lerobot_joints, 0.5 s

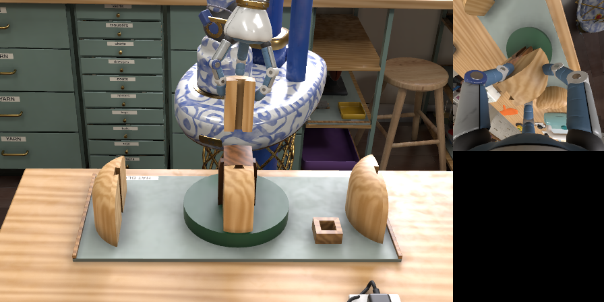R joints -80 4 -51 104 -6 59 -112, 449 192 238, 29 -1 -96, -77 59 -24, 54, tips 0 -36 146, 29 17 146, -32 18 146. Torso joints 521. Camera 1491 591 794, -79 -32 -53, -39 92 3
{"j1.pos": -79.9, "j2.pos": 3.8, "j3.pos": -50.9, "j4.pos": 104.1, "j5.pos": -6.3, "j6.pos": 59.2, "j7.pos": -111.8, "grip.pos": 38, "thumb_x.pos": 0.0, "thumb_y.pos": -35.6, "thumb_z.pos": 146.4, "index_x.pos": 28.6, "index_y.pos": 17.0, "index_z.pos": 146.0, "middle_x.pos": -31.9, "middle_y.pos": 18.3, "middle_z.pos": 146.2, "t1.pos": 521.4}

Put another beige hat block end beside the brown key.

{"j1.pos": -77.8, "j2.pos": 6.1, "j3.pos": -51.1, "j4.pos": 103.8, "j5.pos": -2.5, "j6.pos": 58.7, "j7.pos": -115.2, "grip.pos": 28, "thumb_x.pos": 0.0, "thumb_y.pos": -21.3, "thumb_z.pos": 142.5, "index_x.pos": 14.1, "index_y.pos": 8.0, "index_z.pos": 140.7, "middle_x.pos": -15.5, "middle_y.pos": 4.8, "middle_z.pos": 140.2, "t1.pos": 521.4}
